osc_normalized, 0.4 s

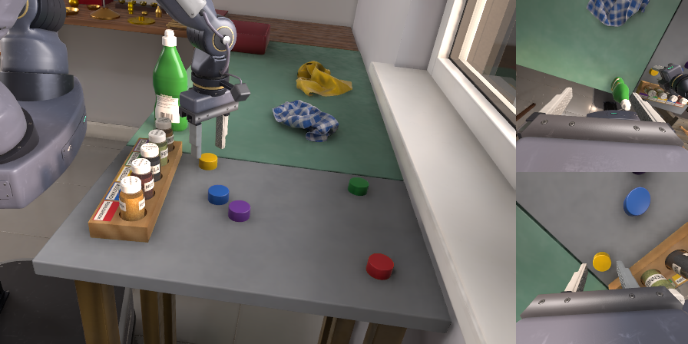R 451 -107 844, 0 0 -100, -77 -64 0, 54. L 451 157 1111, 0 0 -100, 0 -100 0, 110. Base. Camera 415 -882 1259, 15 84 -52, 99 -13 8

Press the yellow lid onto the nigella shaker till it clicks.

[0.001, 0.003, -0.049, 0.000, 0.000, 0.000, 0.03, 0.000, 0.000, 0.000, 0.000, 0.000, 0.000, -1.00, 0.000, 0.000, 0.000]
